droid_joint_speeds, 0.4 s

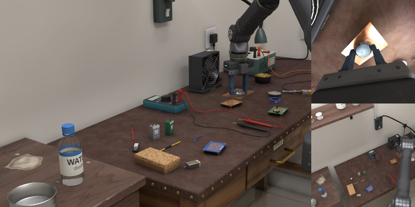R joints 38 62 61 0 57 -8, 550 -418 775, 0 0 -100, -50 -87 0, 50. Camera -313 1207 1313, 59 -75 -31, -79 -61 -3

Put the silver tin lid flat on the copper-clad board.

[0.00, 0.00, 0.00, 0.00, 0.00, 0.00, 0.42]
